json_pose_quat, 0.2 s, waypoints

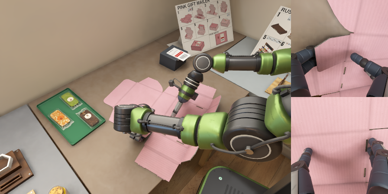R 480 -32 18, 19 -2 -98, 3 -100 2, 126, tips 0 -75 145, 12 74 147, -12 73 147. L 548 144 10, 0 -21 -98, 1 -98 21, 46, tips 0 32 129, 12 -31 130, -12 -31 130. Base. Camera 302 546 692, 36 -59 -72, -85 -53 1
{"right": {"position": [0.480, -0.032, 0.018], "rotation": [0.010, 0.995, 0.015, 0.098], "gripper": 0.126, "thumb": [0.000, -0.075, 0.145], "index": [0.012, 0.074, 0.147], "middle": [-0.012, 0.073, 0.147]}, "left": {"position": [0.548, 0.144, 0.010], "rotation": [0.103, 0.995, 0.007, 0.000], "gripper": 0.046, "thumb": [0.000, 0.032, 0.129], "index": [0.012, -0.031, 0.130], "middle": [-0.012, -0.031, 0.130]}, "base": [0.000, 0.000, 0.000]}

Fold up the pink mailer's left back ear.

{"right": {"position": [0.478, -0.033, 0.009], "rotation": [0.011, 0.995, 0.019, 0.096], "gripper": 0.116, "thumb": [0.000, -0.070, 0.148], "middle": [-0.012, 0.061, 0.151]}, "left": {"position": [0.549, 0.127, 0.032], "rotation": [0.104, 0.995, 0.007, 0.000], "index": [0.012, -0.030, 0.130]}}
